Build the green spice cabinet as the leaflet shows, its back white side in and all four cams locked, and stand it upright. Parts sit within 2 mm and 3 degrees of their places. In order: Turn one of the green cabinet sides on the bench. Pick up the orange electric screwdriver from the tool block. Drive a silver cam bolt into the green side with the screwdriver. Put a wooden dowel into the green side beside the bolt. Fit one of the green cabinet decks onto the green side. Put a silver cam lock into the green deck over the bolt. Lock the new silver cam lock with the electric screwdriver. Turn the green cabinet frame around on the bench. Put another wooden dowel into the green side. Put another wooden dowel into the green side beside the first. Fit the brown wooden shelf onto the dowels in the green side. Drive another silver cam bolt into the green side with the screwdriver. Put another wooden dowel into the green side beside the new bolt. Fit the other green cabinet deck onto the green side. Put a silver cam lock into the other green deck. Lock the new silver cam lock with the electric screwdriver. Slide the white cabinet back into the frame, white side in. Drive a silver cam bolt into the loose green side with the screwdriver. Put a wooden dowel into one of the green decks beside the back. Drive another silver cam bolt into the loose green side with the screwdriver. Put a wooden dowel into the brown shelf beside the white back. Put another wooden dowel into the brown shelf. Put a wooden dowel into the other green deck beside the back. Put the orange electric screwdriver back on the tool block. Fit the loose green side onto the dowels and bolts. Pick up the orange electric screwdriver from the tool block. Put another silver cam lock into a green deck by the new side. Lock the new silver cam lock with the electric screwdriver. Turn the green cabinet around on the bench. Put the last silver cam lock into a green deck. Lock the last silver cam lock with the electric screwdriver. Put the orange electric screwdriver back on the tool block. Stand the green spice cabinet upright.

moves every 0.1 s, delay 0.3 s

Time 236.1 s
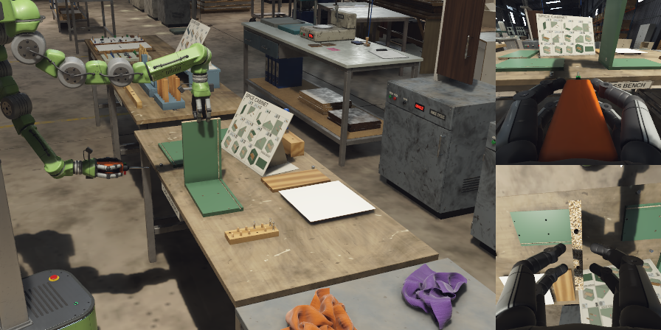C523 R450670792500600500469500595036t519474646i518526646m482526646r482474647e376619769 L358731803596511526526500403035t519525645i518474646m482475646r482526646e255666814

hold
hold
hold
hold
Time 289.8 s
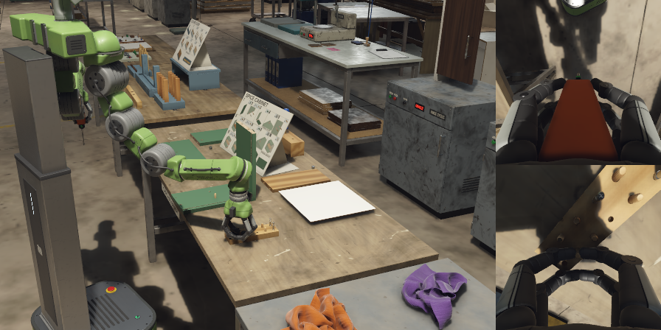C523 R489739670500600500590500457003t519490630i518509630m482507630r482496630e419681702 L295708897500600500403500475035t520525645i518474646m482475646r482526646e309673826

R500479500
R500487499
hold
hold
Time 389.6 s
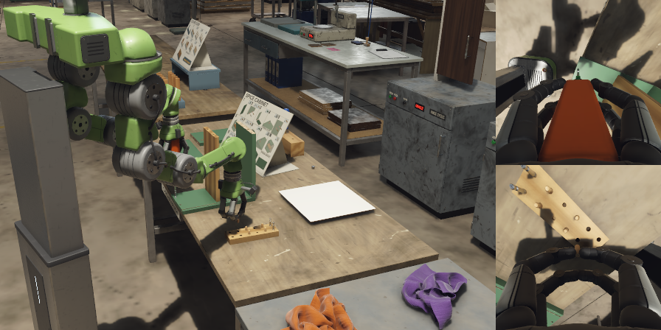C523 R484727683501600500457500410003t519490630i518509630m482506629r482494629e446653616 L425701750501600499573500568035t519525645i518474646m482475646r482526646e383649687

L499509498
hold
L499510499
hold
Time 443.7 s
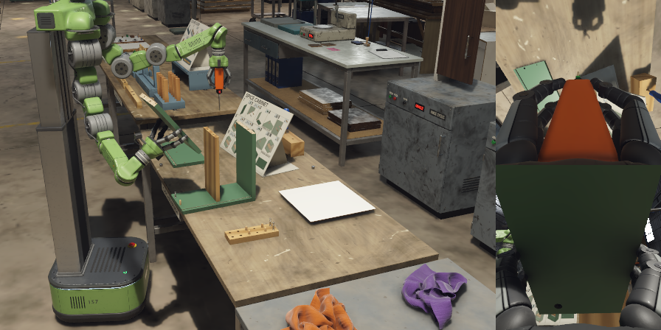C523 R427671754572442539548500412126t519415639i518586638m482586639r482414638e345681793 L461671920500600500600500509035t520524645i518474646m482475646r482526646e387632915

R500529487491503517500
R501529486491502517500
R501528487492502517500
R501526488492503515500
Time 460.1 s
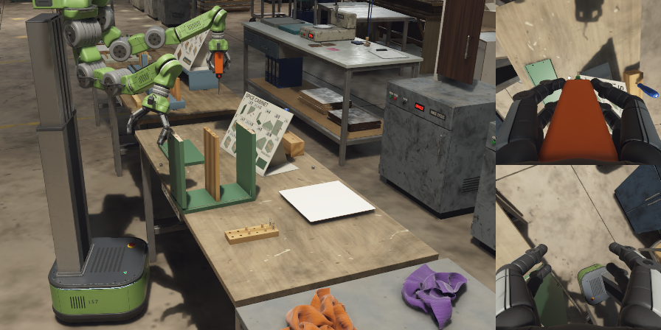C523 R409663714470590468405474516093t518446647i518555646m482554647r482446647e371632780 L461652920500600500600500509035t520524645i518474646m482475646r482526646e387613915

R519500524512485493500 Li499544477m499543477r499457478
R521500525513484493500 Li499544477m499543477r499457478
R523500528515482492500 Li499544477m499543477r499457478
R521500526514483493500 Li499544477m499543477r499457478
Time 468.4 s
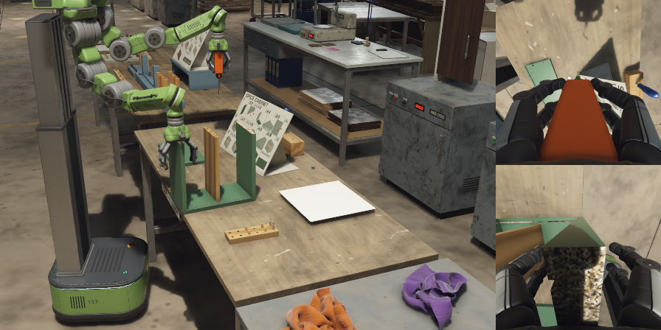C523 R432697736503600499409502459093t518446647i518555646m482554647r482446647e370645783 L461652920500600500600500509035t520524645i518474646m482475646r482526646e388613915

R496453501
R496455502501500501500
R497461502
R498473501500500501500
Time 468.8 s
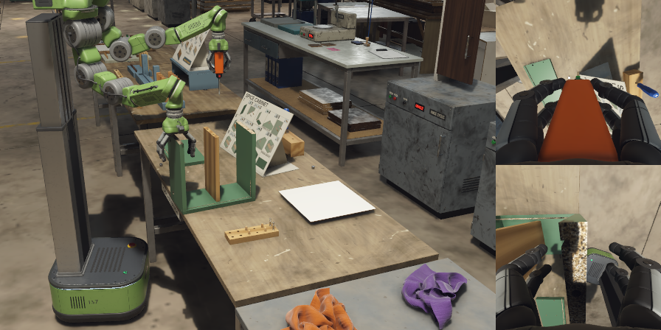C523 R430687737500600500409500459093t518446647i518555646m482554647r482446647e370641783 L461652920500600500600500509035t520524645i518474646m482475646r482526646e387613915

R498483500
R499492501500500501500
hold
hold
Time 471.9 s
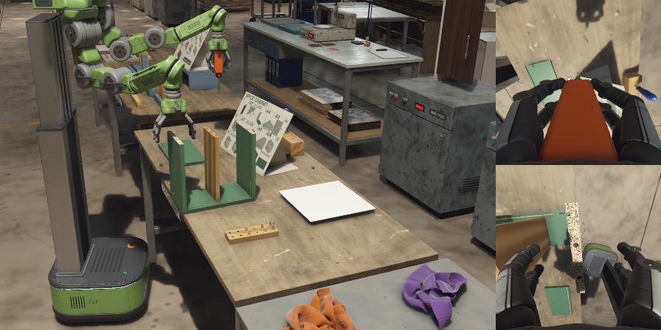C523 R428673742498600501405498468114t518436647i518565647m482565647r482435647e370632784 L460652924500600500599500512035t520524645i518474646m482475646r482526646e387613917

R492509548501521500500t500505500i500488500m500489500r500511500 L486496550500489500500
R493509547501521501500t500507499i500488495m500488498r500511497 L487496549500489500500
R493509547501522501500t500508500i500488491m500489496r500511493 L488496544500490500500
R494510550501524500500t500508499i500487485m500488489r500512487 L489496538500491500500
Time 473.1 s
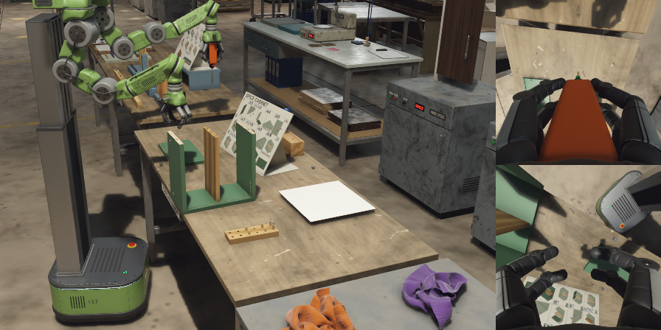C523 R422685810499600500426499567041t518467634i518524631m482524631r482477631e351649812 L450650966500600500590500543035t520524645i518474646m482475646r482526646e383611936

R508508549501523500500t500503499i500498499m500497499r500503499
R509508550501523499500t500507497i500490495m500490495r500510495
R511508550501522499500t500503500i500500501m500499500r500499500 L498498499
R512507549501522500500t500504499i500495498m500495498r500504498
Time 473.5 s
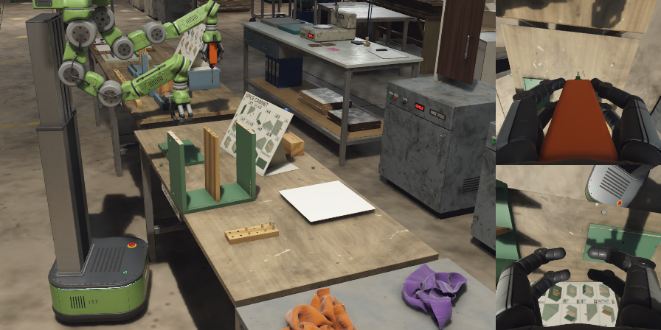C523 R425689831499600500452500588028t518477631i518520631m482521631r482480631e354654817 L450650966500600500590500543035t520524645i518474646m482475646r482526646e383611936

R513507549501523500500t500499501i500505502m500505502r500495502
R515508550501523499500t500499501
R516507549501522499500
R516506549501522499500i500502501r500498501
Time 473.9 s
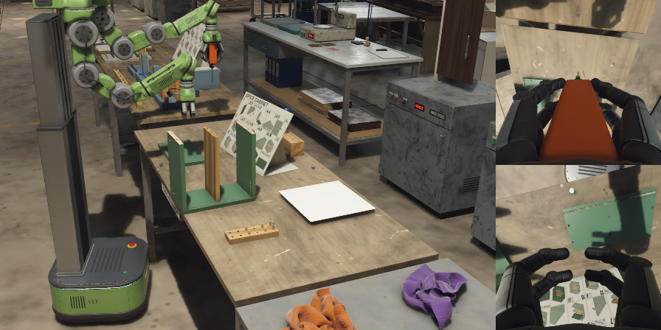C523 R430693853499600500485500599019t518481629i518516629m482516629r482484629e362658825 L450650966500600500590500543035t520524645i518474646m482475646r482526646e383611936

R516506546501522499500
R516506543501521499500
R515506541501519499500
R514505538501517499500
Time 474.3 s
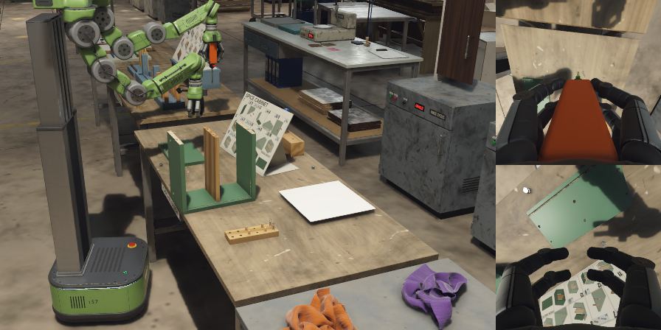C523 R438697876500600499519501598024t518480631i518520630m482520630r482481630e373658836 L450650966500600500590500543035t520524645i518474646m482475646r482526646e383611936

R511503528501513499500
R507501517501509499500
R503500507
hold
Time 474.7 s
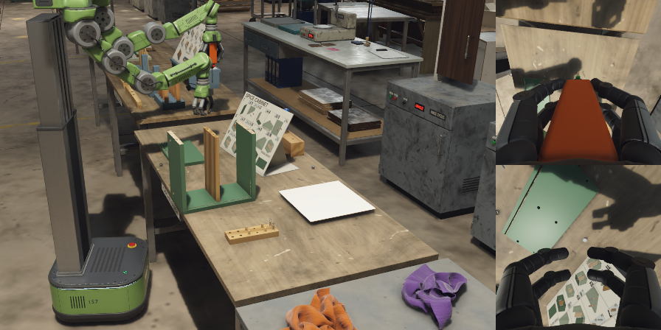C523 R444701893499600498545502589024t518480631i518520631m482520630r482480631e381649848 L450650966500600500590500543035t520524645i518474646m482475646r482526646e383611936

hold
hold
hold
R499498498
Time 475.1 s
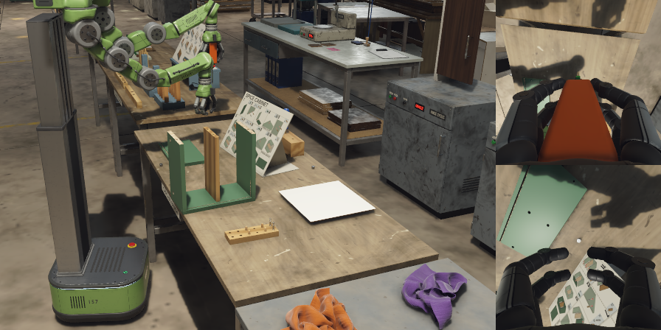C523 R446701897500600499550501586024t518480631i518520631m482520630r482480631e383645851 L450650966500600500590500543035t520524645i518474646m482475646r482526646e383611936

R500498497 L499497498
L499497497
R499499497
hold
hold
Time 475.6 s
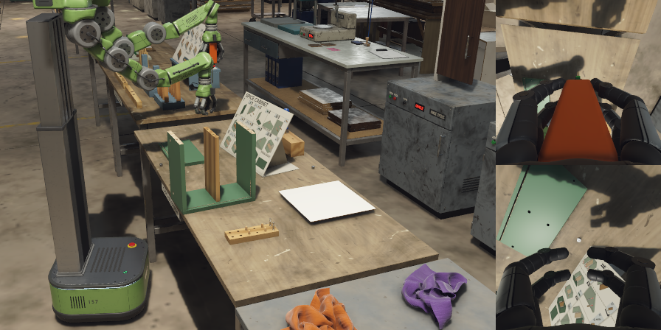C523 R446701896500600499550501587024t518480631i518520631m482520630r482480631e383646851 L450650966500600500590500543035t520524645i518474646m482475646r482526646e383611936

hold
R498503499e502502501 L498502499e502505501
R498510499e502509501 L498509499e502512501
R499517499e502516501 L498516498e501518501
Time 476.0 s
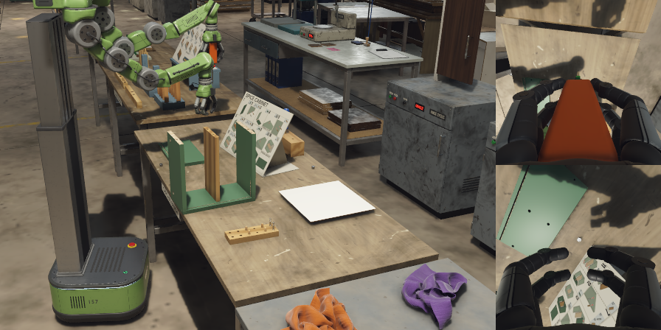C523 R446701896500600499550501587024t518480631i518520631m482520630r482480631e383646851 L451650965500600500590500543035t520524645i518474646m482475646r482526646e383611936

R499522499e502520500 L499521498e501522501
R499525498e501521500 L499524498e501525501
R499524498e501520500 L498523498e501524501
R499520498e502519500 L498519499e501521501
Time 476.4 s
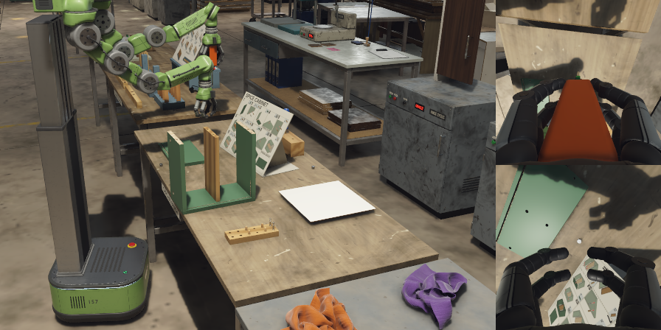C523 R446706896500600499550501587024t518480631i518520631m482520630r482480631e383650851 L450655966500600500590500543035t520524645i518474646m482475646r482526646e383616936

R498519499e502519500 L498518499e502520501
R498520499e501519501 L498519499e502521501
R498520499e501519500 L498519498e502521501
R499518498e502519500 L499517498e502519501
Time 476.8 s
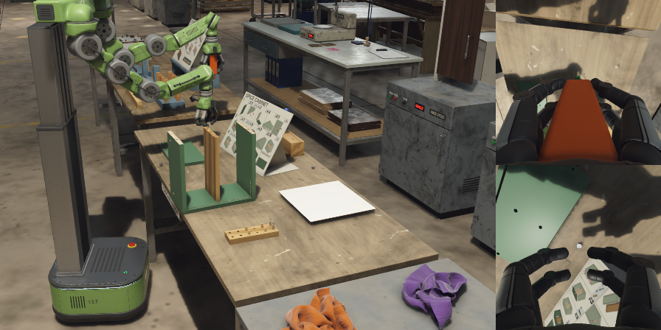C523 R446717896500600499550501587024t518480631i518520631m482520630r482480631e383660851 L450666965500600500590500543035t520524645i518474646m482475646r482526646e383626936

R499519498e502519500 L499517499e502519501
R499517499e502519501 L499515499e502517501
R498511499e502516501 L498510499e502513501
hold
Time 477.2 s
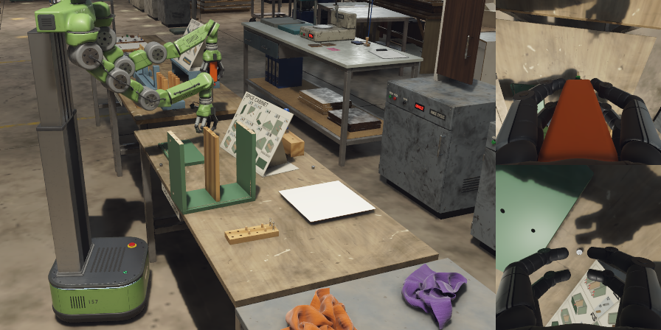C523 R446726896500600499550501587024t518480631i518520631m482520630r482480631e383669851 L450675965500600500590500543035t520524645i518474646m482475646r482526646e383636936

L498498498
hold
hold
R499500499
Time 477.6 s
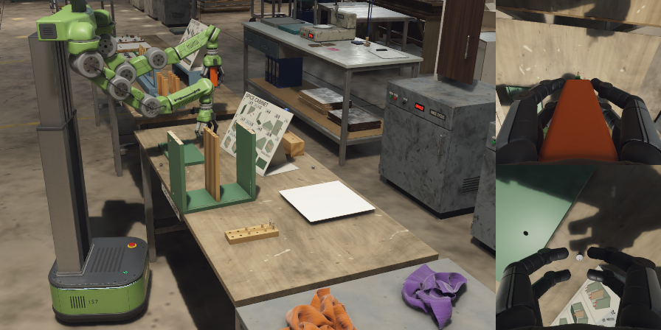C523 R446731896500600499550501587024t518480631i518520631m482520630r482480631e383676851 L450680966500600500590500543035t520524645i518474646m482475646r482526646e383641936

hold
hold
hold
hold
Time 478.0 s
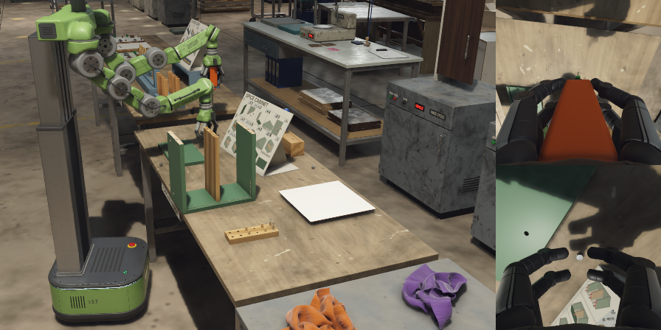C523 R446731896500600499550501587024t518480631i518520631m482520630r482480631e383676851 L450680965500600500590500543035t520524645i518474646m482475646r482526646e383641936

hold
R499504498
R500510499
R500516499501500500500
R500519499
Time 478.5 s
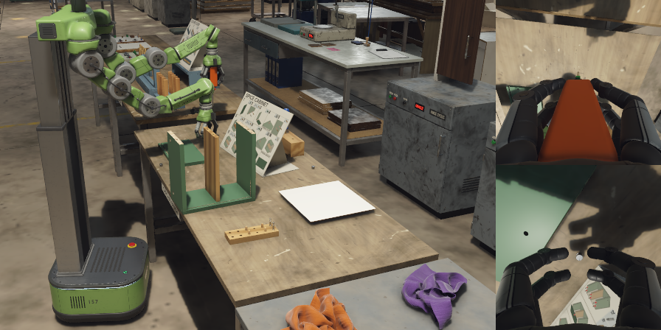C523 R446731896500600499550500587024t518480631i518520631m482520630r482480631e384676851 L450680965500600500590500543035t520524645i518474646m482475646r482526646e383641936

R499517499501499499500
R499512499
R499509499
R499507499500500500500
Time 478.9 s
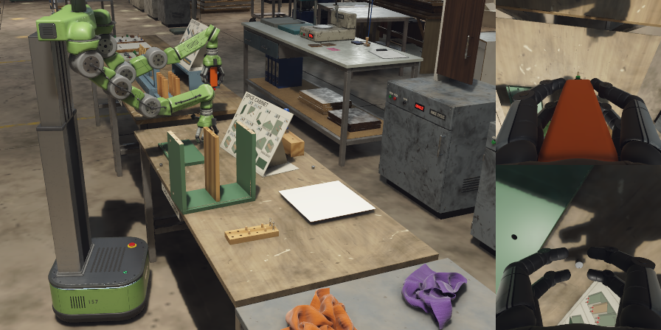C523 R446739896500600500550500587024t518480631i518520631m482520630r482480631e384676850 L450680965500600500590500543035t520524645i518474646m482475646r482526646e383641936

hold
hold
hold
hold
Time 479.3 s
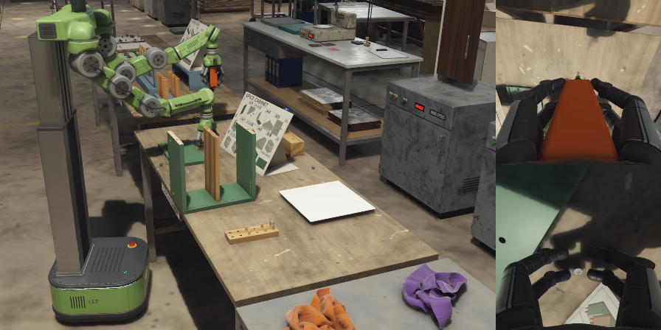C523 R446743896500600500549500587024t518480631i518520631m482520630r482480631e384676850 L450680965500600500590500543035t520524645i518474646m482475646r482526646e383641936

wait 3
Rt500506500i500495500m500496500r500505500
hold
Rt500505500i500495500m500495500r500505500
Rt500503500i500495500m500495500r500505500
Rt500502500i500495500m500496500r500505500
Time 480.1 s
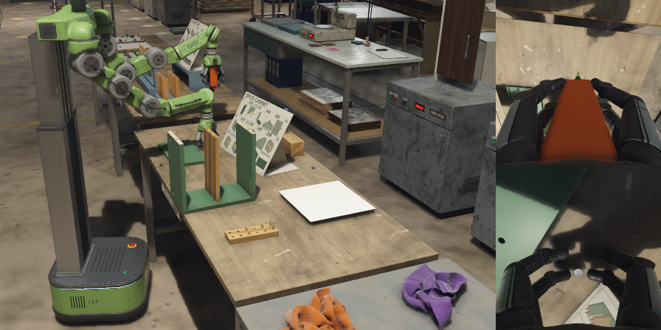C523 R446743896500600500549500587022t518481631i518519631m482520630r482481631e384676850 L450680965500600500590500543035t520524645i518474646m482475646r482526646e383641936

Rt500503500i500495500m500495500r500505500
Rt500503500i500495500m500495500r500505500
Rt500504500i500495500m500501500r500501500
Rt500504500i500495500m500501500r500500499
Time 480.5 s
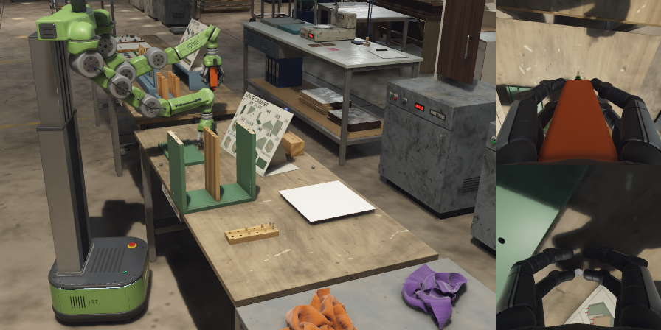C523 R446743896500600500549500587010t518487631i518513631m482514630r482488631e384676850 L450680965500600500590500543035t520524645i518474646m482475646r482526646e383641936

Rt500504500i500496500
R499500498t500504500i500497500
Rt500500499i500498499m500498499r500502499
Rt500501498i500497497m500496498r500504498
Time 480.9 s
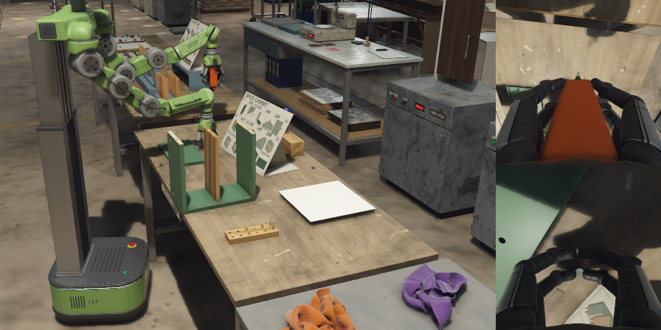C523 R446743896500600500549500587000t518491631i518507631m482513631r482489631e384676850 L450680965500600500590500543035t520524645i518474646m482475646r482526646e383641936

Rr500504499
Rt500501499i500497498
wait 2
R498495499t500501499
R498489499
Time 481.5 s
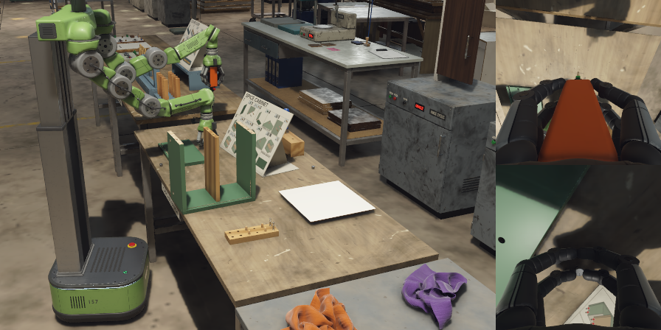C523 R447743896500600500549500587000t518492630i518505630m482513630r482489631e384676850 L450680965500600500590500543035t520524645i518474646m482475646r482526646e383641936

R499480499
R499474499
R499475499
R498481498
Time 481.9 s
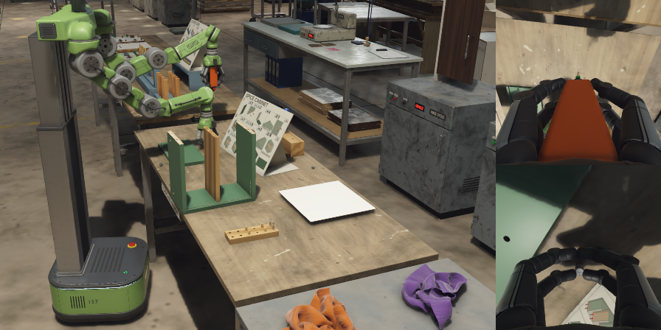C523 R446740896500600500549500587000t518492630i518505630m482513631r482489631e383677850 L450680965500600500590500543035t520524645i518474646m482475646r482526646e383641936

R499489498
hold
hold
R499499499
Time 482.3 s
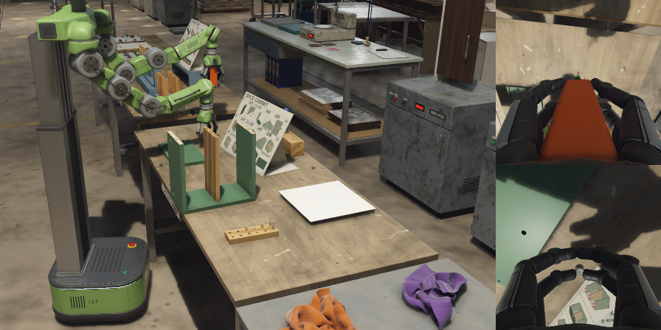C523 R446731896500600500549499587000t518492630i518505630m482513631r482489631e383676850 L450680965500600500590500543035t520524645i518474646m482475646r482526646e383641936

hold
hold
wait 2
R500493496501501498500
R502485493502501496500
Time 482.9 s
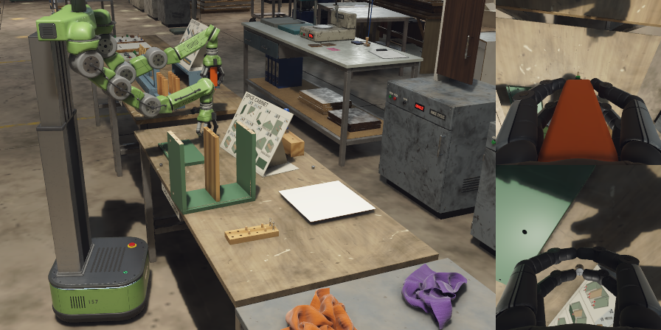C523 R447731896500600500549500587000t518492630i518505630m482513631r482489631e384676851 L450680965500600500590500543035t520524645i518474646m482475646r482526646e383641936

R506473488504502494500
R509463484505503491500
R511455481505503488500
R512452479506503487500
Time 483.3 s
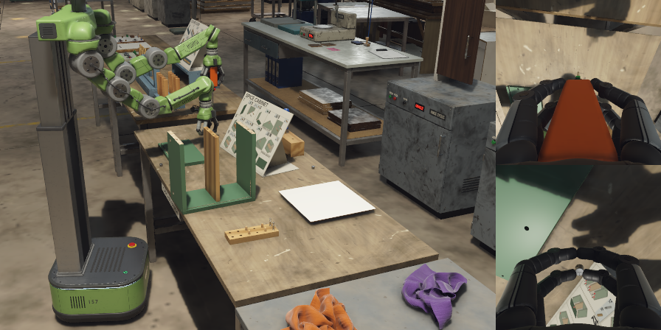C523 R448727895504600502550496586000t518492630i518505630m482513631r482489631e383677849 L450680965500600500590500543035t520524645i518474646m482475646r482526646e383641936

R512451479506503488500
R512451479506504488500
R513450480506504487500
R513450479506504487500
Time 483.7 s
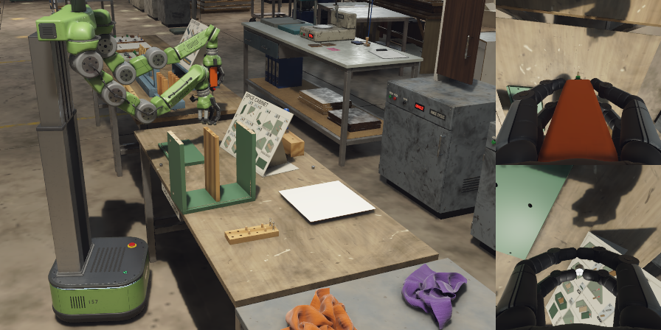C523 R454707887523597511552479583000t518492630i518505630m482513630r482489631e381681844 L450680965500600500590500543035t520524645i518474646m482475646r482526646e383641936

R513451479506504487500
R513451479506503487500
R513451479506503487500
R512451480507503487500
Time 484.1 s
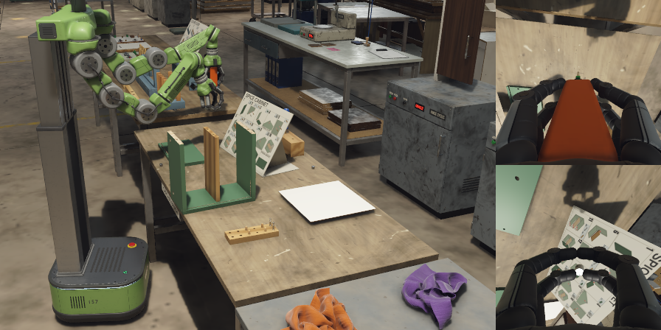C523 R460685878542589518551461577000t518492630i518505630m482513630r482489631e382680840 L450680965500600500590500543035t520524645i518474646m482475646r482526646e383641936

R511454481506504488500
R510460483505503490500
R507471488504502492500
R504481492503502495500
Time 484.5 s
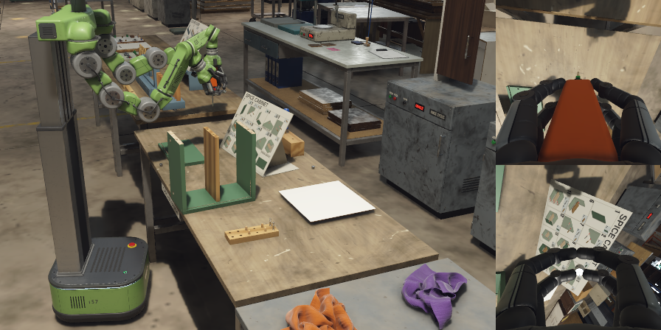C523 R467664870559577524545444570000t518492630i518505630m482513630r482489631e386677837 L450680965500600500590500543035t520524645i518474646m482475646r482526646e383641936

R501491495501501498500
R499497497500500499500
hold
R498500499
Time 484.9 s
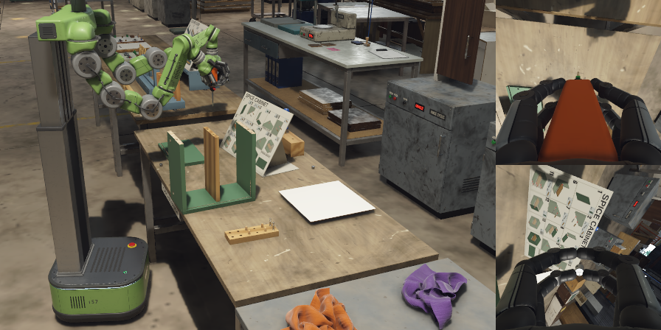C523 R470652866567570525541437565000t518492630i518505630m482513630r482489631e389674835 L450680965500600500590500543035t520524645i518474646m482475646r482526646e383641936

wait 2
R498499499
hold
R498500499
hold
R498499499
hold
